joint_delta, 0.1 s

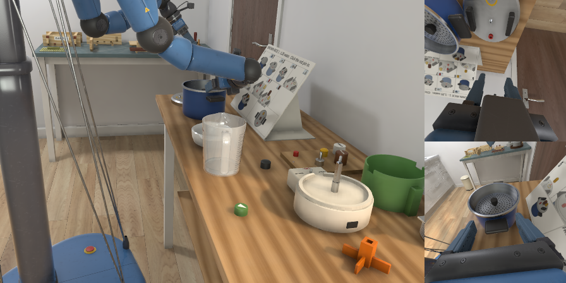R joints 1 20 56 64 -83 78, 549 -29 144, 4 89 -45, 100 -4 1, 86. L joints 20 10 102 22 -81 145, 596 318 241, 59 -18 -79, 30 95 0, 45. Torso joints 839. Base. Camera -113 -1240 488, 43 82 -37, 89 -45 5

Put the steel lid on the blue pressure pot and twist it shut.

R491515443507526466500 L500500499500500500500 B500500500
